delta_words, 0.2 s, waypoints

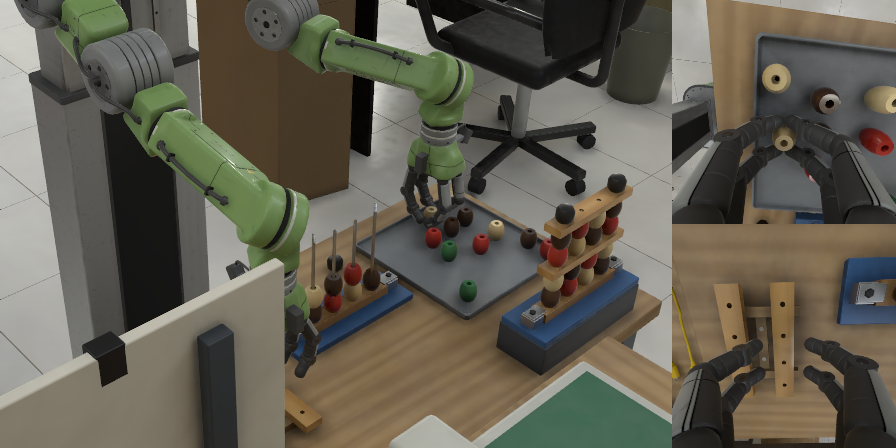R -58 965 1052, 0 100 0, 73 0 68, 46, tips 18 -31 146, 18 31 147, -18 31 147, -18 -31 147. L 188 993 1484, 0 100 0, 74 0 -67, 0, tips 19 8 146, 18 -8 145, -18 -8 145, -18 8 145. Base. Camera 1019, 1 57 82, 100 -3 0

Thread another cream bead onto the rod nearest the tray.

R left 1 down 3 tipaway 0t500500500i500501501m500501501r500500501 L up 11 near 1 close 1t500500499i500501500m500501500r500499500
